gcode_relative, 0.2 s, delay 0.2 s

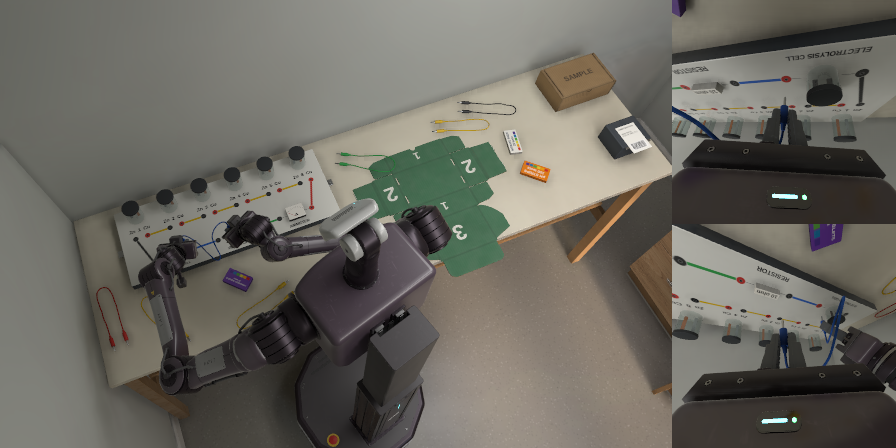R 521 124 1043, 62 16 -77, -26 97 0, 11. L 609 260 966, 55 -32 -77, 50 87 0, 10. Base. Camera -300 334 2612, 37 -27 -89, -60 -80 0

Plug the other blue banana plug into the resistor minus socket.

T1 G91 G1 X0.0 Y0.0 Z0.0 A0.0 B0.0 C0.0 S0.0
T2 G91 G1 X0.1 Y-0.1 Z-3.1 A0.0 B0.0 C0.0 S0.0
